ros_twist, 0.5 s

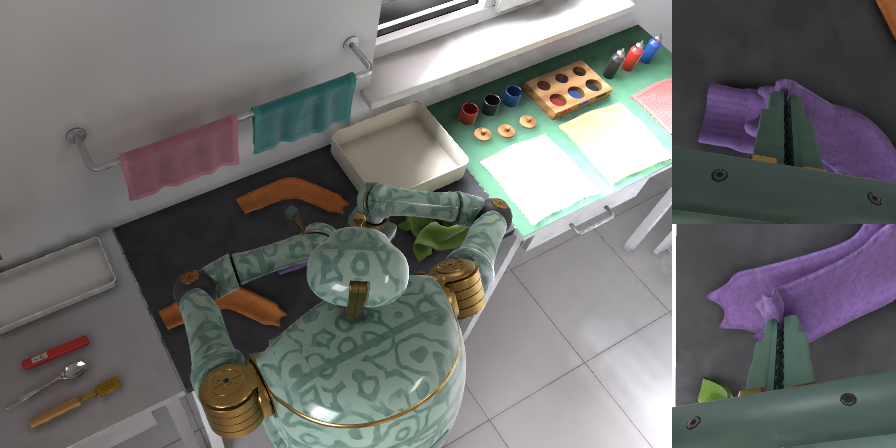R 384 -239 60, 0 0 -100, 87 50 0, 3. L 480 -91 58, 56 -4 -83, -6 -100 1, 3. Base. Camera -289 329 1451, 46 -32 -83, -49 -87 6

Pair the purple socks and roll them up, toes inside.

right_twist: {linear: {x: -0.004, y: -0.001, z: -0.008}, angular: {x: 0.00, y: 0.00, z: 0.00}}
right_gripper: {position: 0.001}
left_twist: {linear: {x: -0.005, y: -0.001, z: -0.010}, angular: {x: 0.00, y: 0.00, z: 0.00}}
left_gripper: {position: 0.001}
cmd_vel: {linear: {x: 0.000, y: 0.000}, angular: {z: 0.000}}
